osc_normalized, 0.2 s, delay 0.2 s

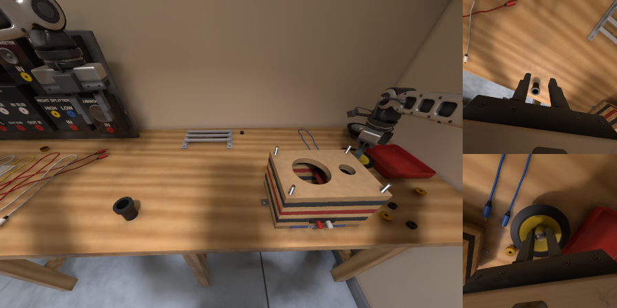R 552 -460 936, 0 0 -100, 65 -76 0, 24. L 502 350 1116, 0 0 -100, 29 -96 0, 37. Base. Head 0 40. Camera 125 0 1305, 77 0 -64, 0 -100 0

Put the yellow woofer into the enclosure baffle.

[0.002, 0.000, 0.090, 0.000, 0.000, 0.000, 1.00, 0.000, 0.000, 0.000, 0.000, 0.000, 0.000, 0.34, 0.000, 0.000, 0.000, 0.000, 0.000]
